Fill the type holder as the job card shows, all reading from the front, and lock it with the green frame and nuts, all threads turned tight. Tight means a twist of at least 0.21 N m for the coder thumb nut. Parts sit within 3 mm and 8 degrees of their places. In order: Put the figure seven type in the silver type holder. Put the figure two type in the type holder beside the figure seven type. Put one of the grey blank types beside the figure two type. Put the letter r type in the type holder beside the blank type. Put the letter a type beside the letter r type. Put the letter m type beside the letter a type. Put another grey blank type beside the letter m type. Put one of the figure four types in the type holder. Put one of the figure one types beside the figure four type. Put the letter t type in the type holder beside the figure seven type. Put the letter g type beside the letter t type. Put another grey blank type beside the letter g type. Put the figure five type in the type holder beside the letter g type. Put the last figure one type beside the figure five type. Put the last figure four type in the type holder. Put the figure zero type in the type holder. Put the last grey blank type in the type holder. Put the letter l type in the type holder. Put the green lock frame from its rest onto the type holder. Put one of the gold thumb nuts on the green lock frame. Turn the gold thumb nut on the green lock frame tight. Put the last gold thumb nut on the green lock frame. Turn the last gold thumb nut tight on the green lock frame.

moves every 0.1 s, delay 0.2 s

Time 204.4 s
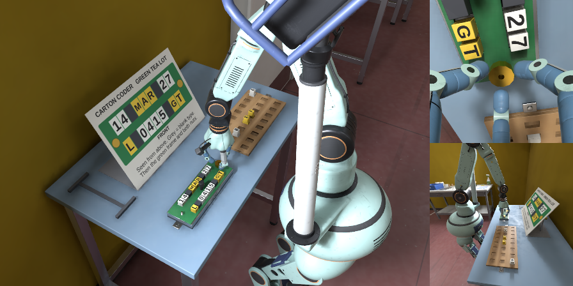C545 R501749475500600500460500592030t500477647i520512647m480511647e540610466

R500500500500446500500
R500500500500444499500
R500500500500444499500
R500500500499444500500
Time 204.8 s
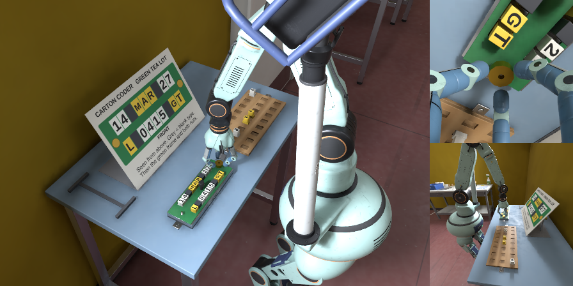C545 R501749475500600501405499532030t500477647i520512647m480511647e541610466

R500500500499445500500
R500500501500445500500
R500500500501444500500
R500500500500445500500
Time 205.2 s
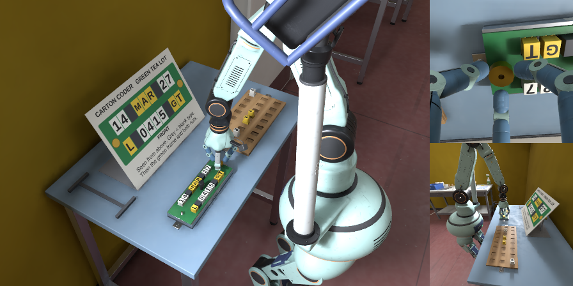C545 R501749475500600500414500450030t500477647i520512647m480511647e541610466

R500500500500445499500
R500500500500444499500
R500502500500445500500
R500503500500445500500
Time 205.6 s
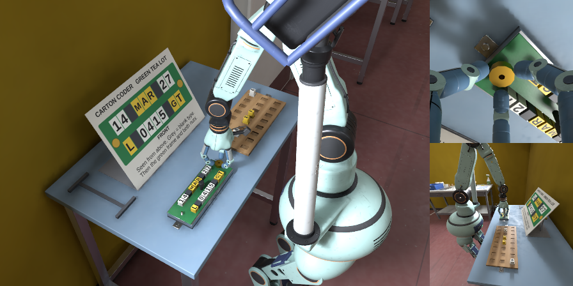C545 R501749475500600500481500402030t500477647i520512647m480511647e540610466

R500503500500445500500
R500503500500448500500
R500502500500468500500
hold
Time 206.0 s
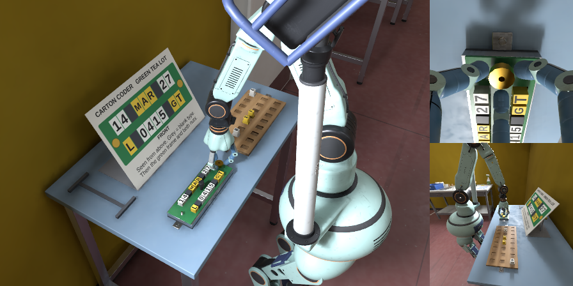C545 R501750475500600500560500420030t500477647i520512647m480511647e539610466

hold
R500500500500500500500
hold
Rt500505500i496497500m504498500
R500500500500502500500
R500500500500505500500t500505500i496497500m504498500
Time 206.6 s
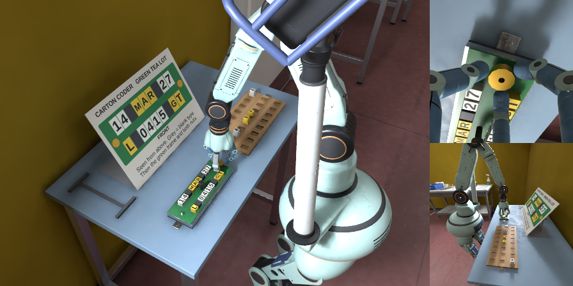C545 R501750475500600500574500432030t500477647i520512647m480511647e539610466

R500500500500509500500t500501500i500500499m504498500
R500500500500515500500t500504498i495498498m504498498
R500500500500530500500t500509496i488494495m510494495
R500500500500546500500t500510495i486493494m511492493
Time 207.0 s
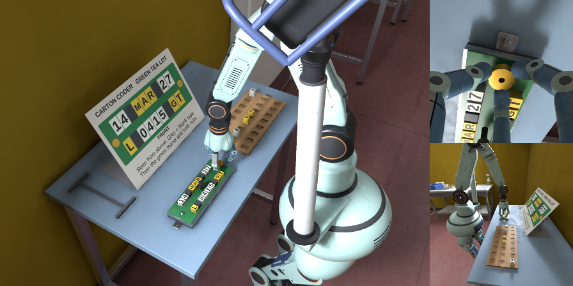C545 R501750475500600500566500425025t500480647i519510647m483511647e539610466

R500500500500553500500t500510495m511491493
R500500500500554500500t500511495i485493493m512490493
R500500500500555500500t500512494i484492491m513489492
R500500500501554500500t500513494i483492491m514489491
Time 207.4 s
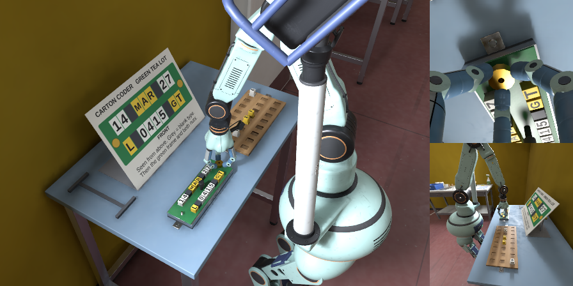C545 R501750475500600500503500400022t500482646i517509646m484510646e539610467

R500500500501554500500
R500500501500553501500
R500500501500553501500
R500499500500554500500
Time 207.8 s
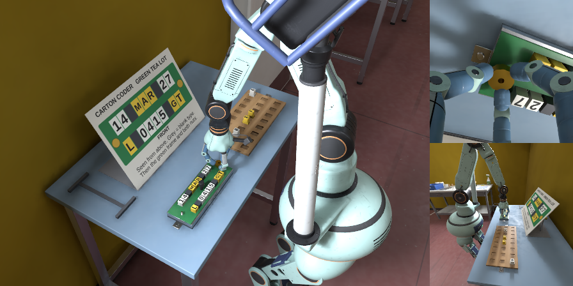C545 R501751475500600501428501430021t500482646i516509646m484510646e539611466

R500499500500554500500
R500500501500555500500
R500500501500555500500
R500499500500556500500
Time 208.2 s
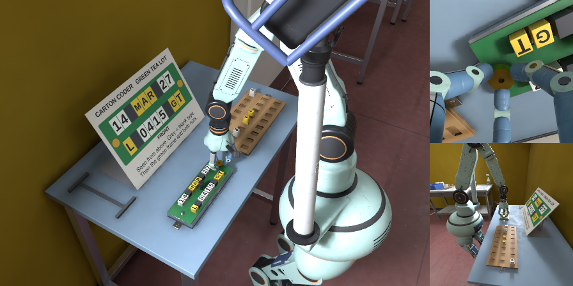C545 R501751475500600500400500504021t500482646i516509646m484510646e539610467

R500499500500554500500
R500500500501553500500
R500500500501555500500i484491492m513488492
R500499500500555501500
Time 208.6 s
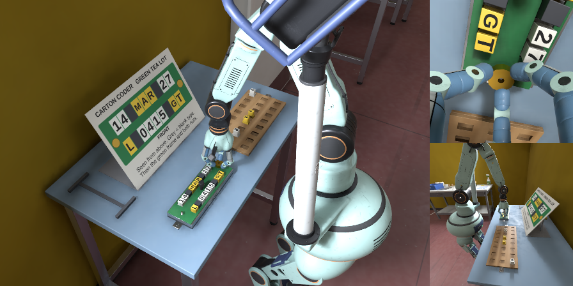C545 R501751475500600500436500577021t500482646i516509646m484510646e539611467

R500499501500554501500
R500500500500555500500
R500500500500554500500
R500500500500555500500
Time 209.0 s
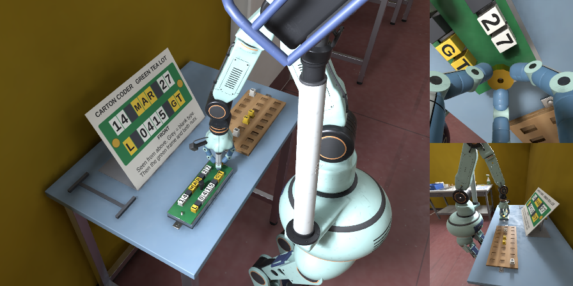C545 R501751475500600500513500599021t500481646i516509646m483509646e539611467

R500500500501553500500
R500500500501555500500
R500500499500555500500
R500500500500550500500i486490492m515489491
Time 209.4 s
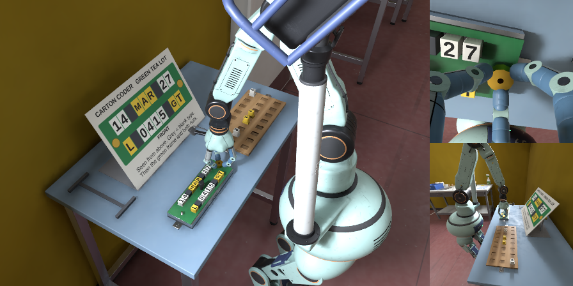C545 R501751475500600501582500557021t500482646i516509646m483509646e539611467

R500500500500531500500
hold
R499500500500502500500t500511495i488492493m512490493
Rt500509496i490494495m510491495
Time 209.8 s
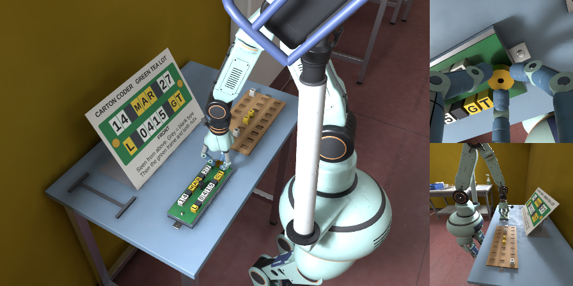C545 R501751475500600500600500501021t500482646i516509646m484509646e539611467

Rt500510496i489493494m510491494
R500500500500499500500t500508496i491494495m509493495
R500500500500497500500t500503499i497498499m503497499
R500499500500491500500t500499500i501500500m499500500
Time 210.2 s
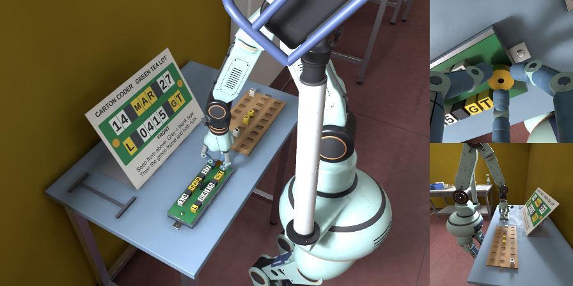C545 R501751475500600500600500501022t500481646i516509646m483509646e539611467

R499497500500473500500t500497500i503501500m497502500
R500496500500454500500t500497500i503501500
R500497500500446500500
R500498500500445500500
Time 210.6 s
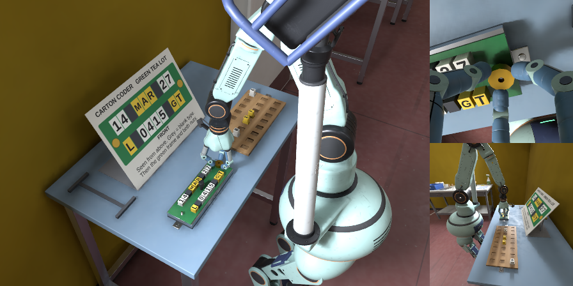C545 R501750475500600500595500530026t500479647i518510646m481510647e539610467

R500499500500446500500t500499500i501501500
R500499500500444499500
R500500500500446499500
R500500500499445500500
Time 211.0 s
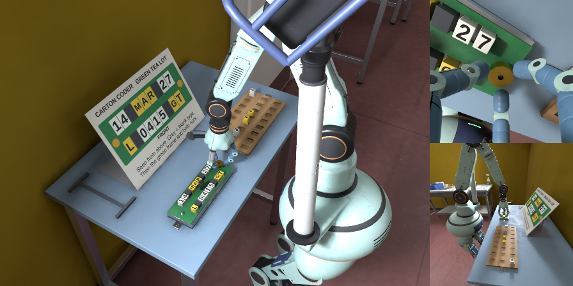C545 R501749475500600501541499591030t500477647i520511647m480511646e540610466

R500500500499445500500
R500500500500445500500
R500500500500445500500
R500500500500445499500
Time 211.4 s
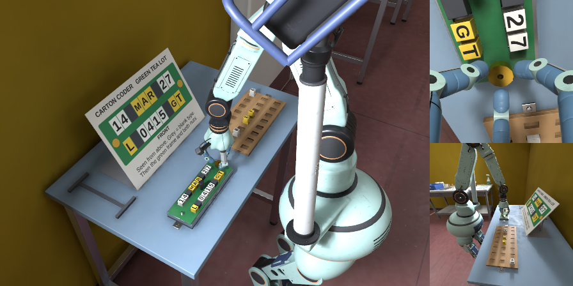C545 R501749475500600500459500591030t500477647i520512647m480511646e540610466

R500500500500445499500
R500500500500445500500
R500500500500445500500
R500500500500445500500
